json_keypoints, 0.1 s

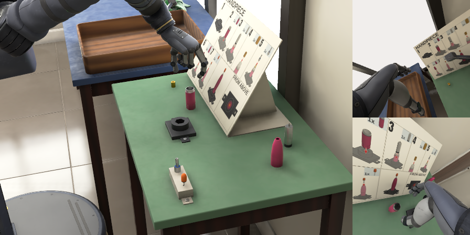R 523 -289 133, 0 0 -100, 64 -77 0, 65, tips 15 7 124, 24 87 126, 6 87 125, -10 40 66, -21 39 59. L 508 -23 334, 0 0 -100, -100 0 0, 96, tips 15 12 123, 21 -106 124, 4 -106 125, -13 -107 122, -28 -104 102. Base. Camera -37 -1609 822, 31 80 -51, 92 -39 -6
{"right": {"points": [523.4, -289.5, 253.2, 495.8, -256.7, 133.3, 550.1, -322.0, 133.0], "thumb": [15.2, 7.1, 124.4], "index": [23.8, 87.2, 125.6], "middle": [6.3, 86.8, 125.4], "ring": [-10.0, 40.3, 66.1], "little": [-21.4, 38.9, 59.1]}, "left": {"points": [508.2, -23.6, 453.7, 450.2, -23.5, 333.7, 566.2, -23.5, 333.8], "thumb": [15.1, 12.0, 123.1], "index": [21.1, -105.7, 124.2], "middle": [4.0, -106.2, 125.3], "ring": [-12.5, -106.9, 121.6], "little": [-28.1, -104.4, 102.2]}, "base": [0.0, 0.0, 0.000]}

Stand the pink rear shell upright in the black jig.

{"right": {"points": [530.5, -279.0, 225.9, 507.6, -242.7, 106.1, 552.4, -315.0, 105.8], "thumb": [15.3, 6.7, 124.4], "index": [23.8, 86.6, 125.6], "middle": [6.3, 86.9, 125.3], "ring": [-10.1, 40.3, 66.5], "little": [-20.9, 38.9, 59.8]}, "left": {"points": [508.0, -23.4, 453.8, 449.9, -23.4, 333.8, 565.9, -23.3, 333.8]}, "base": [-0.2, 0.0, -0.001]}
